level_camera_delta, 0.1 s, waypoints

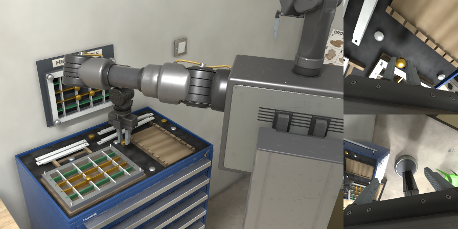R 436 353 1214, 0 100 0, 96 0 -26, 110. L -175 792 1195, 0 100 0, 89 0 -45, 24. Base. Camera 850, 1 49 87, 100 -3 0

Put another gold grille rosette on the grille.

R500500499500500500500 L487489479500501500476 B500500500
